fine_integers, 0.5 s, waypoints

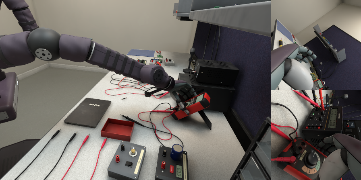R 844 -598 835, 36 -63 -69, 87 50 0, 78, tips 16 -3 140, 21 90 141, 4 90 140, -12 90 136, -27 89 121. L 594 59 1030, 61 -78 12, -78 -62 -6, 114, tips 15 24 137, 21 -109 141, 4 -109 141, -13 -110 136, -28 -111 118. Camera 324 -910 1206, 51 72 -47, 83 -56 3
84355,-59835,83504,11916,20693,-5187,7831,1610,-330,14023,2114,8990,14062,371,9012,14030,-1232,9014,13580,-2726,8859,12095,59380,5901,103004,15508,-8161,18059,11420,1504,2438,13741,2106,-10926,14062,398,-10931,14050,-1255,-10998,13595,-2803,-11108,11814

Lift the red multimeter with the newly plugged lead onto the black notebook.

80136,-56203,90938,11279,20917,-4891,5991,1483,3389,13730,2070,6938,13850,382,7768,13843,-1224,8471,13572,-2728,8622,12099,59346,5977,103027,15491,-8151,18074,11420,1503,2438,13741,2106,-10926,14062,398,-10930,14050,-1255,-10998,13595,-2803,-11108,11814
